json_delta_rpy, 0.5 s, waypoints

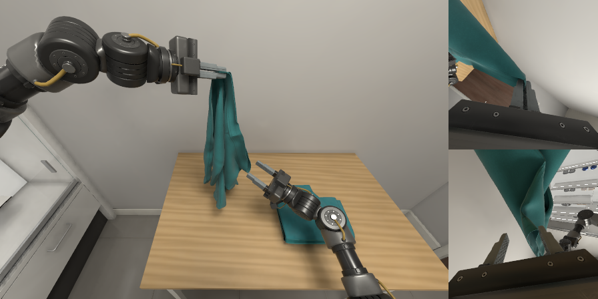R 564 -112 290, 54 80 28, -83 56 0, 62. L 593 10 624, 48 -83 -26, 42 -4 91, 4. Base. Head 0 42. Camera 134 0 777, 74 0 -67, 0 -100 0

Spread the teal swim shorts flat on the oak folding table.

{"right": {"position": {"x": 17.3, "y": 28.0, "z": 9.7}, "rotation": {"roll": -0.1, "pitch": 0.1, "yaw": 0.0}, "grip": 0.54}, "left": {"position": {"x": -0.5, "y": 0.0, "z": 0.8}, "rotation": {"roll": -0.1, "pitch": -0.2, "yaw": 0.0}, "grip": 0.05}, "head": {"pan": -0.1, "tilt": 0.2}}
